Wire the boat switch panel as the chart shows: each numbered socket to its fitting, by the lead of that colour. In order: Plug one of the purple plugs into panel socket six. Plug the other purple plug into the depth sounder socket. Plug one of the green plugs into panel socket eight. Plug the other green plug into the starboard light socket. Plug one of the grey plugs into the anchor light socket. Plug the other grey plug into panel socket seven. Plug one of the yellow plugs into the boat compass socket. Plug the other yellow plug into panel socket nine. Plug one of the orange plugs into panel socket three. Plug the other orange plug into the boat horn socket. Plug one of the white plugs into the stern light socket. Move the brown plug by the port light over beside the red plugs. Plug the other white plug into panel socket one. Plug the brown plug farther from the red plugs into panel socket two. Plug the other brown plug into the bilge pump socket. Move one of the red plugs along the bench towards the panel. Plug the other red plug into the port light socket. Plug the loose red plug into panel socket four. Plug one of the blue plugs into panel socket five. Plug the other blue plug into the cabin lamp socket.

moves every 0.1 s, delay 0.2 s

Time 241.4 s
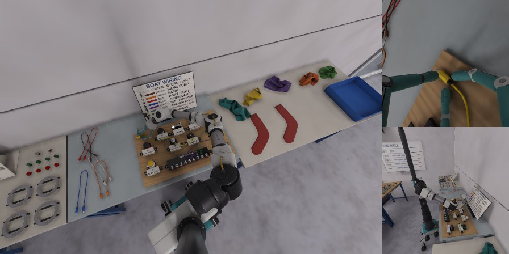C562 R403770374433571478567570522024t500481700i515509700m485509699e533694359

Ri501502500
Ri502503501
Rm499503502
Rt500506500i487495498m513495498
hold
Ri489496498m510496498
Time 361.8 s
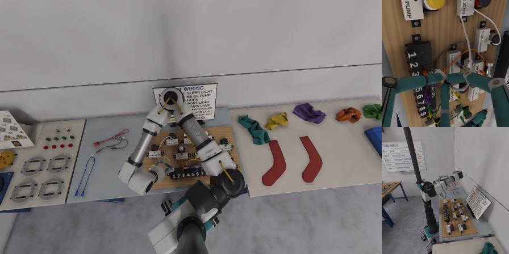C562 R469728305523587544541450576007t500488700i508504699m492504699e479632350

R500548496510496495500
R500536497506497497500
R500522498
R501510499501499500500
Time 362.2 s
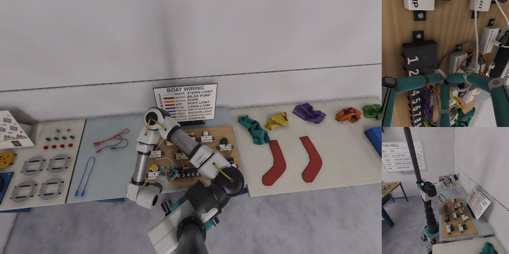C562 R473746304526577558531436570007t500488700i508504699m492504699e463648337

hold
hold
hold
R498502498
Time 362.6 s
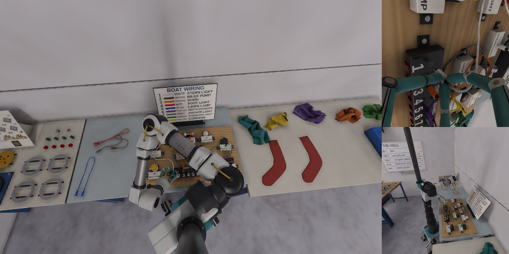C562 R473753305527574562529433568007t500488700i508504699m492504699e461653335

R497506497499500499500
R497508497
R498508498
R499507498
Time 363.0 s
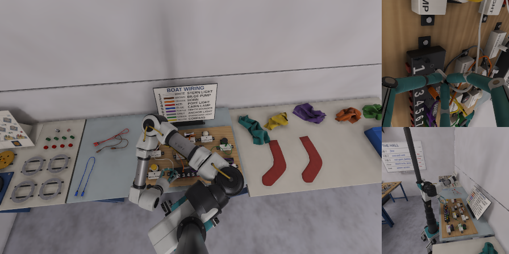C562 R472755304527574561529433569007t500488700i508504699m492504699e461653335

R500506498
R500506498
R499505498
R499504498
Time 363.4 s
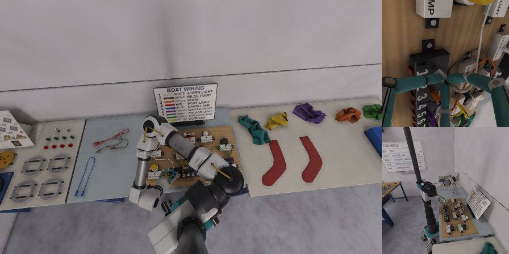C562 R472757304527574561528433569007t500488700i508505699m492504699e460655334

hold
hold
Rt500499500
hold
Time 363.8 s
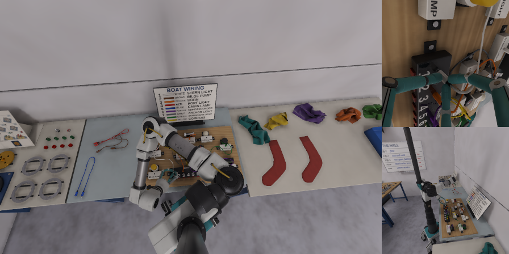C562 R472758304527574561528433569009t500488700i508507699m492506699e460656334

hold
R500504499
R500506498
R500509497
R500511497
R499513497
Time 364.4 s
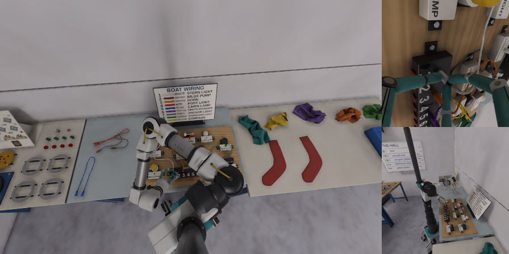C562 R472759304527574561528433569011t500487700i508508699m492508699e460657334

R499514497
R499511498
hold
hold
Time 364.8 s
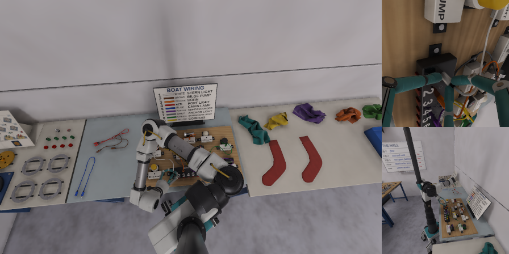C562 R471761303528574562528432568015t500487700i508513699m492512699e459659332

hold
R502499503i497494499m503494499
R503492506i500500501m501500500
R504491506t500499500i501501500m499501500
Rt500498500i502503500m499503500
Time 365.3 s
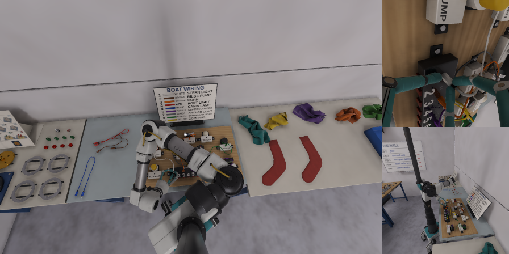C562 R471761303527573562528432568018t500487700i508515699m492514699e459659332

Rt500496500i503502500m497502500
Rt500495500i505498500m495498500
Ri504496500m495496500
R499498498i504495500m496496500
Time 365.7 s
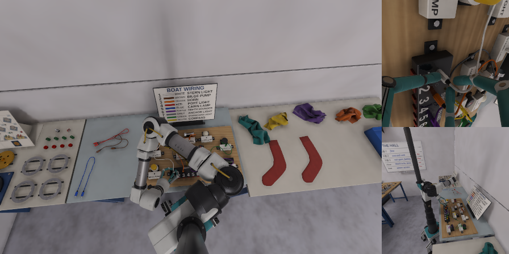C562 R472759304527575561528433569021t500485700i510516699m491515699e460657334

R498495496m497497500
R497492493i501498500
R496488489i501499500
R495486487
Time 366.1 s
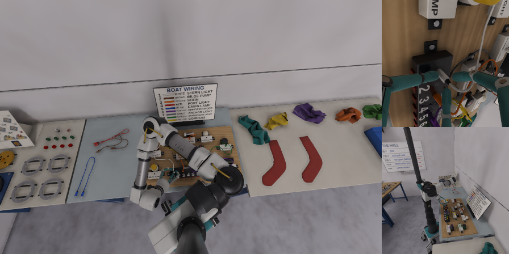C562 R472759304527575561528433569024t500481700i515511699m485510699e460657334

R496489490
R497494494
hold
hold
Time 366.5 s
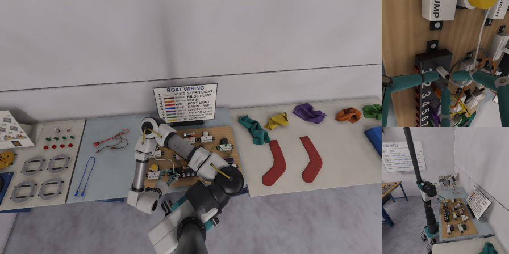C562 R471755301527575561528433569024t500481700i516510699m484510699e459655332

hold
R500489499
R500478499500501500500
R498466503497505502500
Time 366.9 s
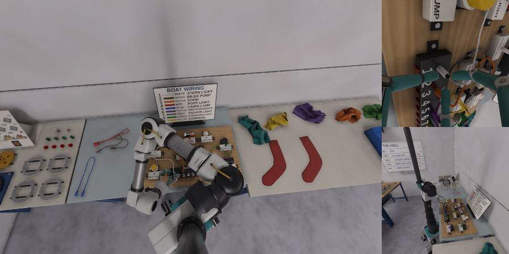C562 R470755300527574561528433569024t500481700i516510699m484510699e459655332

R495461508493510504500
R488464520490513506500
R483473530489515507500
R480484536489514507500
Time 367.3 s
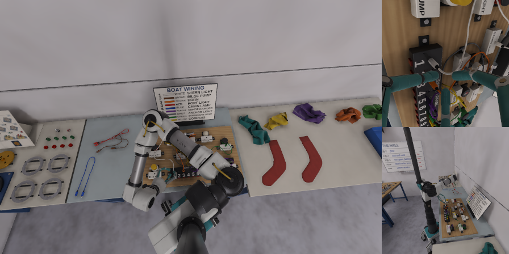C562 R470744302529578555535438570024t500481700i516510699m484510699e463648337

R481492534491513507500
R486496524494508505500
hold
hold
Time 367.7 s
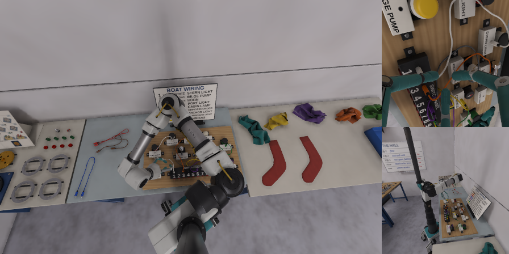C562 R463739312530587540551450570024t500481700i516510699m484510699e480640351

hold
hold
hold
B501501505
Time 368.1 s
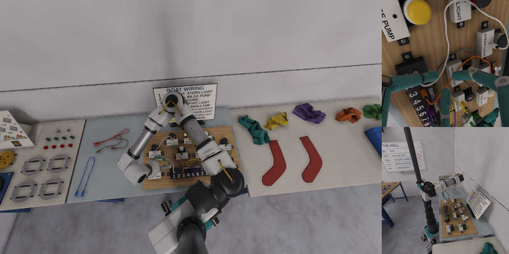C562 R462739314529587538553452570024t500481700i516510699m484510699e484640354

B505507518
B510515536
B515523552
B517528561
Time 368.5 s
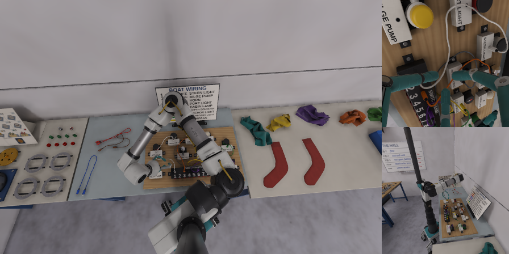C562 R461739313529588539553452570024t500481700i516510699m484510699e482640354

B518529563
B516526558
B513519546
B508511528
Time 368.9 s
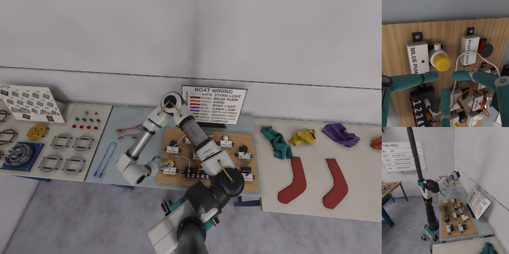C562 R461739312530587539552451570024t500481700i516510699m484510699e486640352

hold
hold
hold
hold
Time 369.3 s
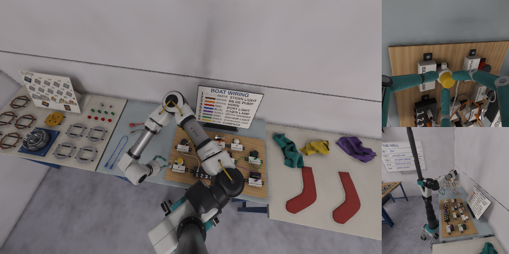C562 R464739314530587539552451570024t500481700i516510699m484510699e487640355

hold
hold
hold
hold
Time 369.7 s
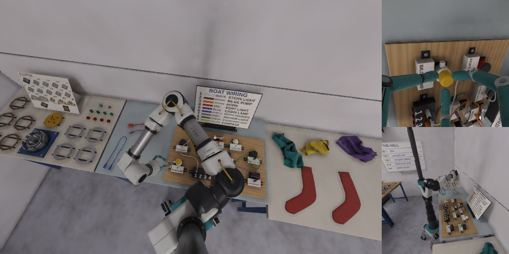C562 R462739314529588538553452570024t500481700i516510699m484510699e484640354

hold
hold
R492499513497505503500
R484498527493510506500
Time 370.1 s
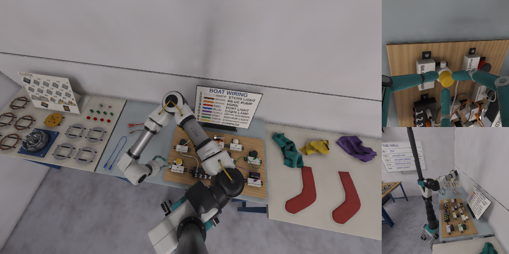C562 R462739314529587539553451570024t500481700i516510699m484510699e484640354

R477498541490515509500
R475498545488517511500
R475498546489518513500
R474498546490518513500
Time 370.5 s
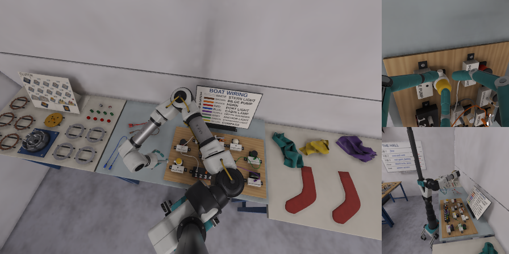C562 R458739320528591530561459567024t500481700i516510699m484510699e493640359

R475498546491517514500
R474498546491517514500
R475498546492517515500
R475499545493518515500e532512507
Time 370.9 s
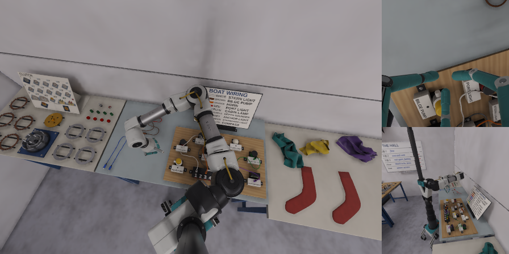C562 R447740337517598511581480555024t500481700i516510699m484510699e509643365

R476499545494518515500e531511506
R475499544495518516500e526511504
R476499544495517516500
R476500543496517517500
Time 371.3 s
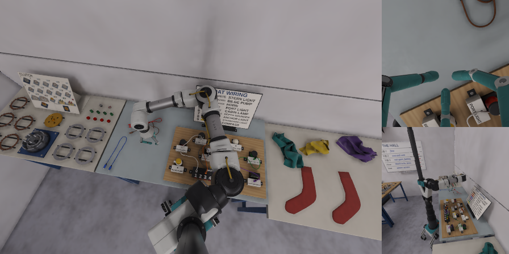C562 R437740352502600500593499537024t500481700i516510699m484510699e520647368

R476503543497517517500
R477507542498518517500
R478514540499518517500
R480522536499518517500
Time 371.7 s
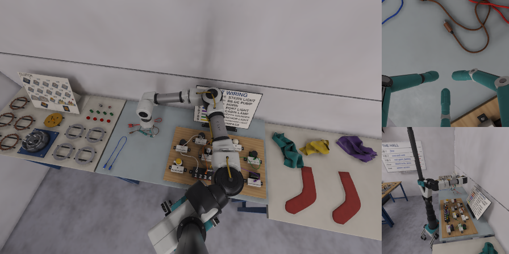C562 R427740366482598496597518518024t500481700i516510699m484510699e527651369

R485532527500517517500
R490538518501516516500
R495538509502513512500
R498532502501509508500e509517498
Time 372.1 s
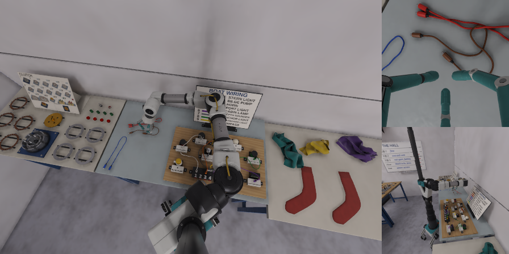C562 R420748379464593500593536497024t500481700i516509699m484510699e532659369

R499519499
R500509498501502502500
hold
hold
